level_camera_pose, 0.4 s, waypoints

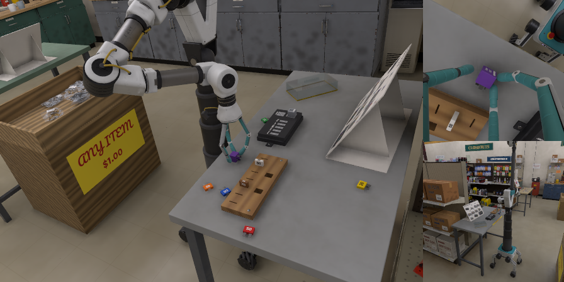R -20 734 1001, 3 100 -3, 56 0 83, 35, tips 0 -45 199, 12 7 199, -12 7 200. Base. Camera 1636, -8 55 83, 99 15 0
R495683500503600497556500583035t500500500i500500500m500500500 B500500500

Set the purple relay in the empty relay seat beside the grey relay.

R495683501549582469555499584035i500501501m499501500
